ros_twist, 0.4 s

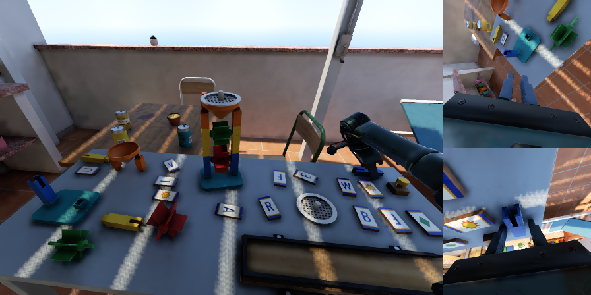R 484 -629 16, -18 -52 -84, 95 -32 -1, 45. L 400 373 222, 66 4 -75, -75 -4 -66, 17. Base. Head -12 34. Camera 116 -19 443, 81 -18 -55, -22 -98 0

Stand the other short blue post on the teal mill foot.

right_twist: {linear: {x: 0.001, y: -0.003, z: 0.000}, angular: {x: 0.00, y: -0.01, z: 0.00}}
right_gripper: {position: 0.005}
left_twist: {linear: {x: 0.000, y: 0.000, z: 0.000}, angular: {x: 0.00, y: 0.00, z: 0.00}}
left_gripper: {position: 0.017}
cmd_vel: {linear: {x: 0.000, y: 0.000}, angular: {z: 0.000}}
head: {pan: 0.00, tilt: 0.00}
